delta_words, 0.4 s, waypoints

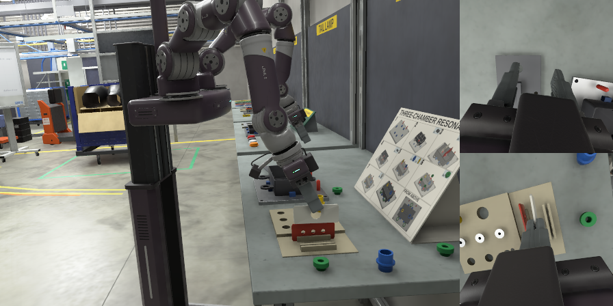R 176 308 809, 43 90 -2, -6 0 -100, 2. L 286 277 1485, 42 91 0, -1 0 -100, 50. Base. Camera 410, -1 21 98, 100 7 0

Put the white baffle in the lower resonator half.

R left 3 up 34 away 146 cw 4 tipleft 1 close 2 L away 1 B500500500
